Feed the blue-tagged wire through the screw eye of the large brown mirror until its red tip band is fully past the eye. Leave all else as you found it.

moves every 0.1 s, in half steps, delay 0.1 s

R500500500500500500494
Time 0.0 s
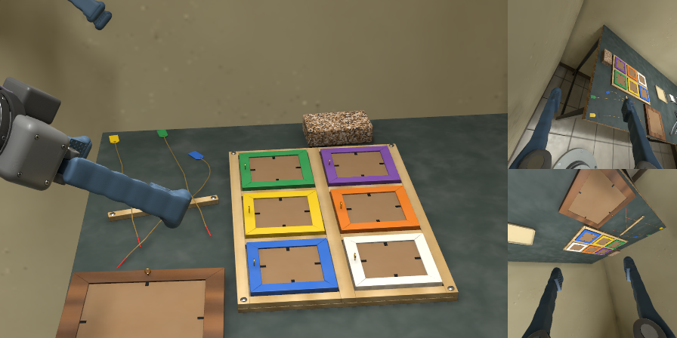C529 R470594420552562558428496569124e392553311 L439608573576562480510458410124e314603581

R500502504502504504500
R500506512506510510485
R498512520510518516500
R499518528514524522491
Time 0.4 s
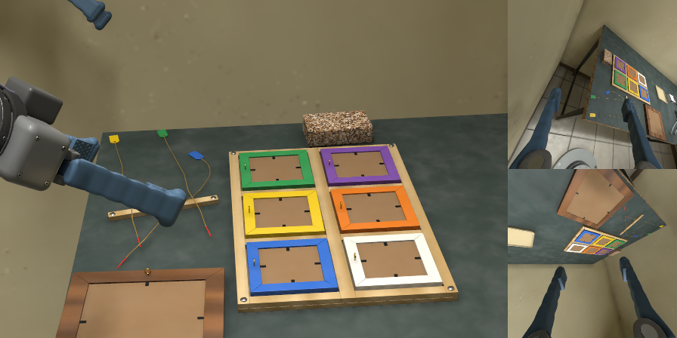C529 R470595421552563558430492571109e393555311 L439608573576562480510458410124e314603581

R499520532517530526500
R499522536519532528490
R499522536519532528500
R497522536519532528491
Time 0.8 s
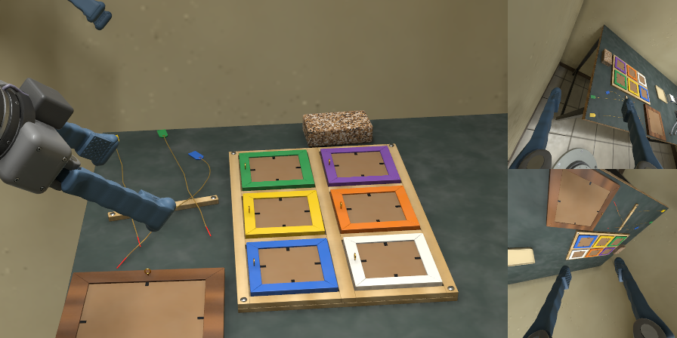C529 R470598427552565555445475580090e398565316 L440608573576562480510458410124e314603581

R499522536519532530500
R499522536519532530491
R499522536519532530500
R499522536517530528491
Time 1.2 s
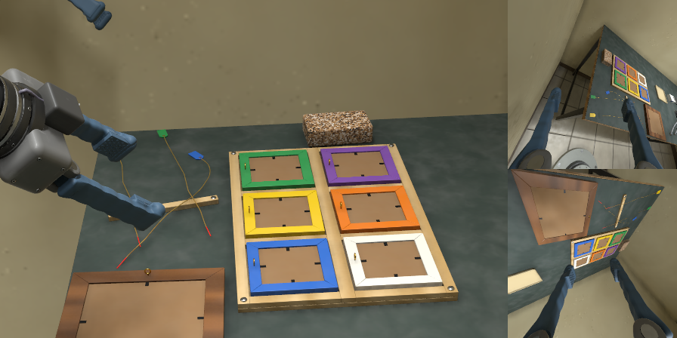C529 R469602433551568553467458585072e404574322 L440608573576562480510458410124e314603581

R497522536517530528500
R497524536519532528491
R497522536519532528500
R497522536519532530490
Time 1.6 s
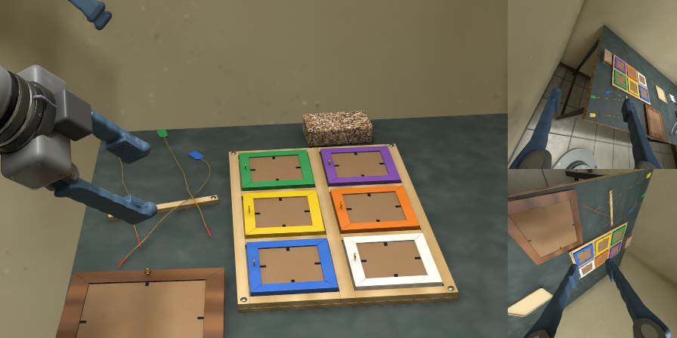C529 R469606439549570551490446583054e408581329 L440608573576562480510458410124e314603581

R497522536519532530500
R499522536519532530491
R497522536519532528500
R499522536519532528491
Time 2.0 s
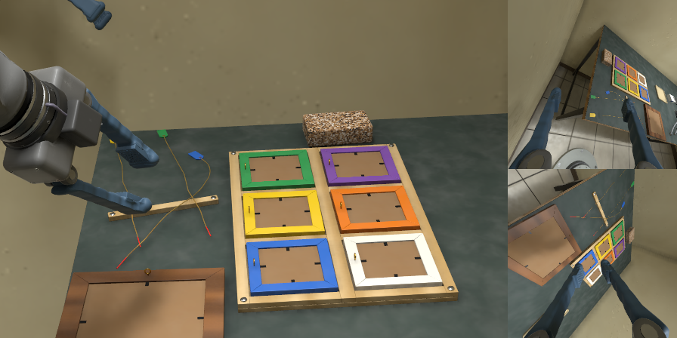C529 R469609445546573550516437576035e412587336 L440608573576562480510458410124e314603581

R497522536519532528500
R497522536519530530491
R497522536519530530500e511532544
R499522536519530530496
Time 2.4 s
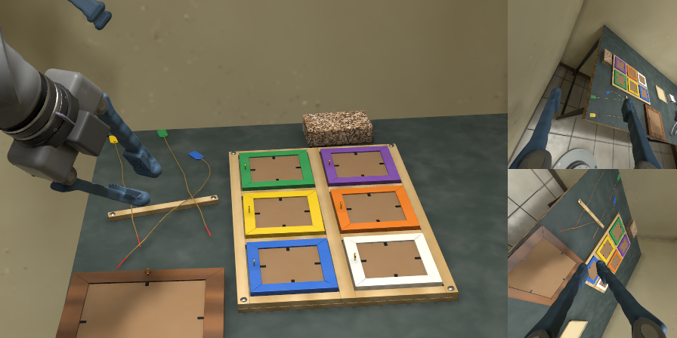C529 R468613451543575550540434564017e415592343 L440608573576562480510458410124e314603581

R497520538517532528500
R497520536517532528500
R497516538519532528500
R499516536519532528500
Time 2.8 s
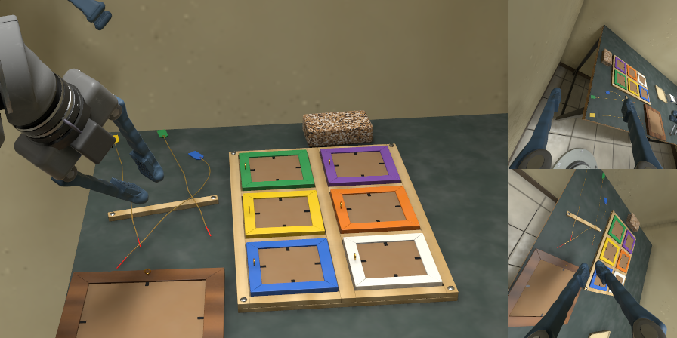C529 R468617458539577551561437548013e417597350 L440608573576562480510458410124e314603581

R499516536519532528500
R499516536519532530500
R497518536519532530500
R497522536519532528500
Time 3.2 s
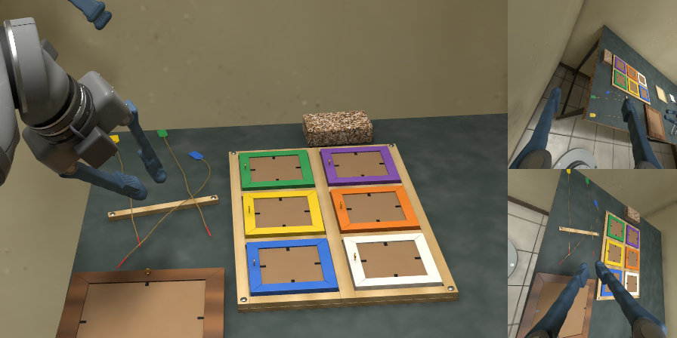C529 R467620464536577552579445528013e418600356 L440608573576562480510458410124e314603581

R497524538519532528500
R497524538519530528500
R497524536519530530500
R497524536519532530500
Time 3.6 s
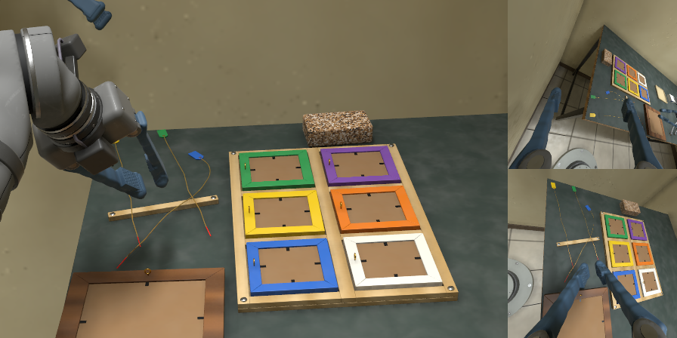C529 R467623470533577554590457507013e417604362 L440608573576562480510458410124e314603581

R499524536519532528500e485532538
R499524538519532528500
R499524536519532528500
R497526536519532528500
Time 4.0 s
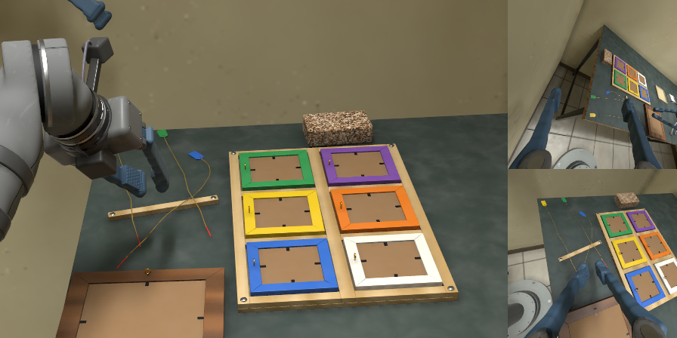C529 R467628476530577557595474485013e415609369 L440608573576562480510458410124e314603581

R499532532519530528500
R497544526519530526500
R498552518514526522500
R498554510512520518500
